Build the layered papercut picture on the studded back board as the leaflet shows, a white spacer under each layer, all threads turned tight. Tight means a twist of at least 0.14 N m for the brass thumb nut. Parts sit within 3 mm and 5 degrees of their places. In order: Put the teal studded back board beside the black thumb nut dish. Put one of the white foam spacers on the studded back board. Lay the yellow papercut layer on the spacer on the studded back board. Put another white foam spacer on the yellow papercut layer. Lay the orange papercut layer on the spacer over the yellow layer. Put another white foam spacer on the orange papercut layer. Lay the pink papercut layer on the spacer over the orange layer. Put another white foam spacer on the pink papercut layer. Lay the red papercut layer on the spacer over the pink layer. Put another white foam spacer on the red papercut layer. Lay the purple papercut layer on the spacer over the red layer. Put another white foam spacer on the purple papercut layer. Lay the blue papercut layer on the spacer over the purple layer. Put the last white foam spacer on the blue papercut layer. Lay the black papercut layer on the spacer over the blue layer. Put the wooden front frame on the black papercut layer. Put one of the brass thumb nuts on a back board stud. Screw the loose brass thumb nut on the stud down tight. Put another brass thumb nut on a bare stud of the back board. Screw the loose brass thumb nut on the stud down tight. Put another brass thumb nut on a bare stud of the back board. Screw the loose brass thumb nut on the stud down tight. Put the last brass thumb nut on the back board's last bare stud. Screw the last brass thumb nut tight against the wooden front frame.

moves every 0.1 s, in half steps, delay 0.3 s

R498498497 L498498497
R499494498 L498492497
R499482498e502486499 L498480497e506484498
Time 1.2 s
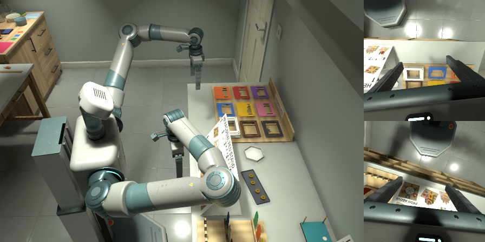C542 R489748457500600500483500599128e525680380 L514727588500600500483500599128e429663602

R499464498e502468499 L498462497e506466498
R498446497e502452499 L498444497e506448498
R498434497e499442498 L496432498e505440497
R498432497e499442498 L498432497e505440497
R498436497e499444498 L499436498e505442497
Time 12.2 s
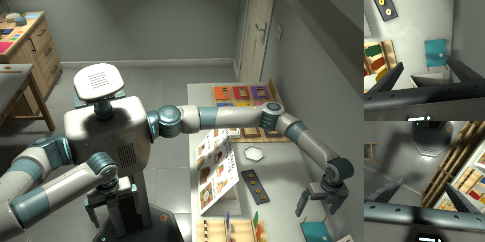C542 R441724380500600500593500536128e372656331 L627763405497600499600503506128e589698481

L499494496
hold
L497496499
hold
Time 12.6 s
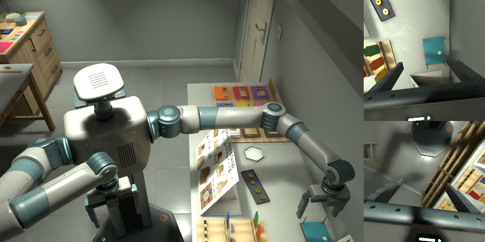C542 R441724380500600500593500536128e372656331 L627762403499600500600501503128e589697479

hold
hold
hold
L494494502
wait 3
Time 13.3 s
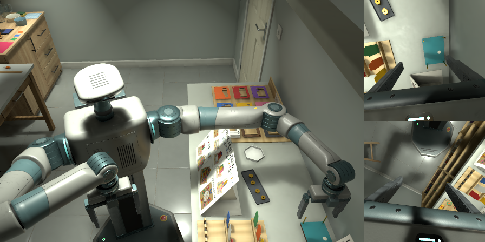C542 R441724380500600500593500536128e372656331 L627762403500600500600500503128e589697479

hold
L507508500500500500486
L518522498
L534542494
L545558492
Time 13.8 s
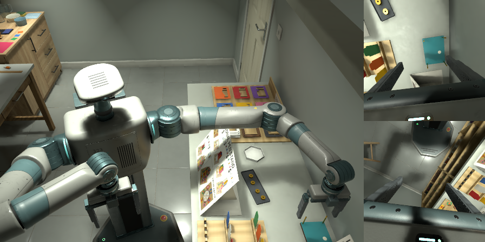C542 R441724380500600500593500536128e372656331 L627762403500600500600500503125e589697479

L549570491
L548574493501500497500
L536566496
L521550498
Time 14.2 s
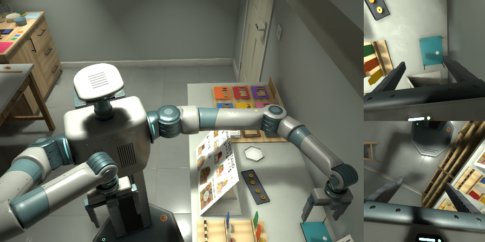C542 R441724380500600500593500536128e372656331 L632768402499600500600501503114e589699476

L507530500
hold
hold
hold
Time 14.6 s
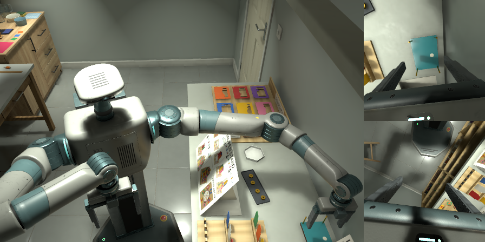C542 R442724380500600500593500536128e372656331 L639780401499600500600501503114e589703469

hold
L498516501
L498538501
L498562501
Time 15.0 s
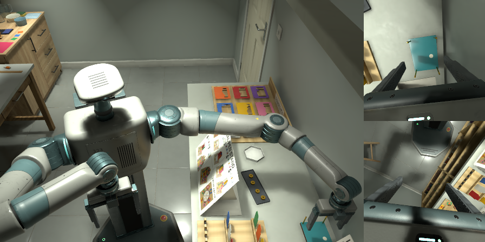C542 R441724380500600500593500536128e372656331 L639781401500600500600500503114e589704469

L498574501
L499580503
L498578504e497528473
L498568504
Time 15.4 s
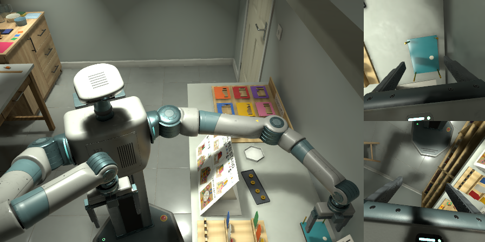C542 R441724380500600500593500536128e372656331 L639788401500600500600500503114e589706468

L498550501
L498530501
hold
hold
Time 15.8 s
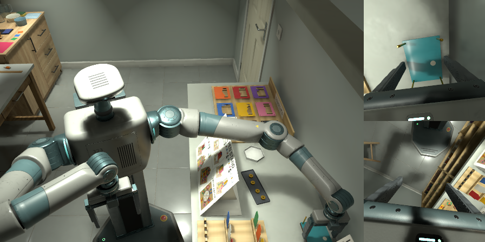C542 R441724380500600500593500536128e372656331 L639801401500600500600500503114e588710465

hold
L497496502500502500486
hold
hold
